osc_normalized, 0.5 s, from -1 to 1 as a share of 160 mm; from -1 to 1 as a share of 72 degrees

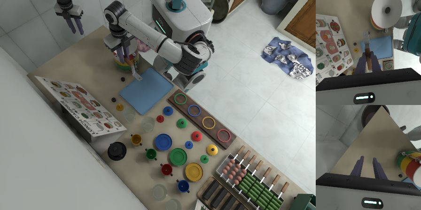R 540 -280 178, 0 0 -100, -78 62 0, 36. L 408 113 297, 0 0 -100, -97 -25 0, 17. Base. Camera 568 676 1045, -23 -34 -91, -88 48 4

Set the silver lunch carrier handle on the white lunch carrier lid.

[0.000, 0.000, 0.000, 0.000, 0.000, 0.000, 0.44, -0.235, -0.705, 0.000, 0.002, -0.003, -0.011, 1.00, 0.000, 0.000, 0.000]
